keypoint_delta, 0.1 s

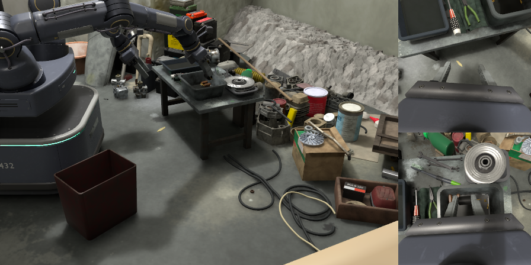R 30 603 1591, 45 87 22, 45 0 -89, 31. L -226 633 1670, 56 83 5, 9 0 -100, 66. Camera 922, 0 48 88, 100 1 0

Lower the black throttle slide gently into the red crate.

R494451487504500494500499502 L500500500500500500500500500
